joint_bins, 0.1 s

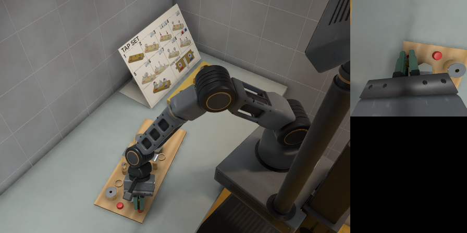R joints -52 48 98 50 38 61, 294 446 899, -30 38 -87, 77 64 1, 7. Torso joints 573. Base. Camera -149 724 1938, 46 -47 -76, -71 -70 0

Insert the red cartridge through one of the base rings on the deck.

128 124 129 126 130 131 0 128 128 128 128
